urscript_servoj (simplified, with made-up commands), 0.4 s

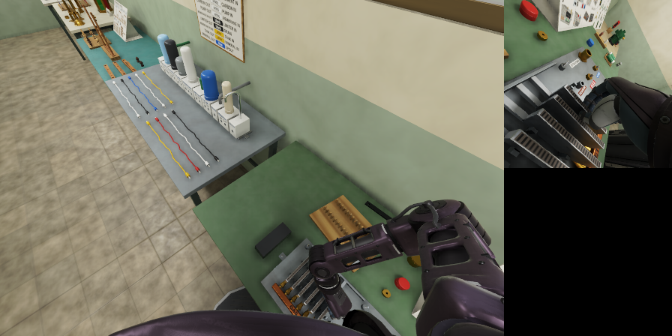R joints 57 40 -134 107 69 -70 -147, 160 -235 73, -13 8 -99, -68 -73 3, 4, tips 14 33 103, 18 50 104, 4 50 103, -9 34 55, -18 32 50. Torso joints 904. Base. Camera 124 2 796, 59 4 -80, 6 -100 0
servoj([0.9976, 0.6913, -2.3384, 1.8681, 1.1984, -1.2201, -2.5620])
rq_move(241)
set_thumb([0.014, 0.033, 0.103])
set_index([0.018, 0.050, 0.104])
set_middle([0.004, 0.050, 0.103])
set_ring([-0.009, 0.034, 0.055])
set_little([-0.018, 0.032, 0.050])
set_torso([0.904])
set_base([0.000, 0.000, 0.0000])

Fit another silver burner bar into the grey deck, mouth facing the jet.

servoj([1.0054, 0.6972, -2.3388, 1.8827, 1.1981, -1.2257, -2.5573])
rq_move(236)
set_thumb([0.014, 0.032, 0.103])
set_index([0.018, 0.051, 0.104])
set_middle([0.004, 0.051, 0.103])
set_base([0.000, 0.000, -0.0001])
